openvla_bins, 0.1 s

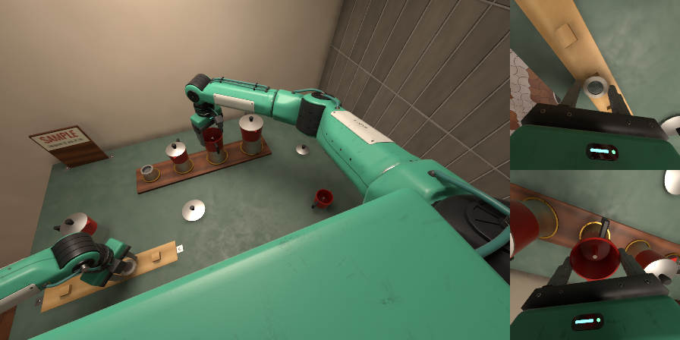R -174 -137 789, 0 57 82, -65 63 -43, 87. L -411 309 622, 0 56 83, 34 -78 53, 53. Base. Camera 720, 0 -57 -82

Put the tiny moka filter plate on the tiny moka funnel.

128 129 130 128 145 155 178 128 128 128 128 128 128 84 128 128 128
